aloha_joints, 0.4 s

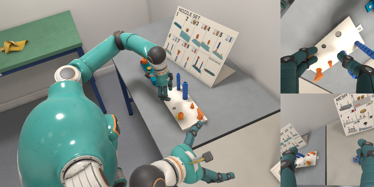R joints 25 79 51 139 -90 89 -26, 388 -319 329, 83 25 -50, 2 -91 -42, 126, tips 0 -75 146, 12 74 147, -12 74 147. L joints 95 54 -57 113 -93 100 125, 455 107 116, 15 -1 -99, 69 72 10, 42, tips 0 30 145, 12 -29 147, -12 -29 147. Torso joints 448. Base. Camera 175 -558 885, 15 68 -72, 92 -36 -14
[1.656, 0.944, -0.987, 1.978, -1.625, 1.738, 2.181, 0.33, 0.000, 0.030, 0.145, 0.012, -0.029, 0.147, -0.012, -0.029, 0.147, 0.436, 1.384, 0.889, 2.423, -1.569, 1.546, -0.451, 1.00, 0.000, -0.075, 0.146, 0.012, 0.074, 0.147, -0.012, 0.074, 0.147, 0.448, 0.000, 0.000, 0.000]

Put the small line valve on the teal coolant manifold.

[1.691, 0.675, -1.049, 1.706, -1.639, 1.744, 2.883, 0.34, 0.000, 0.031, 0.145, 0.012, -0.029, 0.147, -0.012, -0.029, 0.147, 0.437, 1.384, 0.889, 2.424, -1.568, 1.545, -0.450, 1.00, 0.000, -0.075, 0.146, 0.012, 0.074, 0.147, -0.012, 0.074, 0.147, 0.448, 0.000, 0.000, 0.000]
